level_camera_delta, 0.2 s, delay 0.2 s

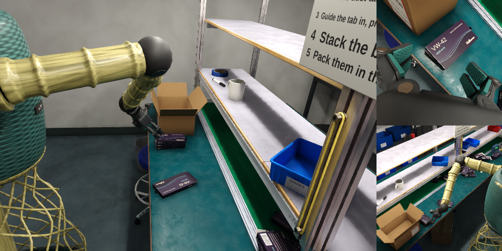R -143 651 1203, 46 81 37, 64 -1 -77, 112. Camera 747, 3 45 89, 100 -6 0

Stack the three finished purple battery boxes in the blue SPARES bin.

R510507505500547502501
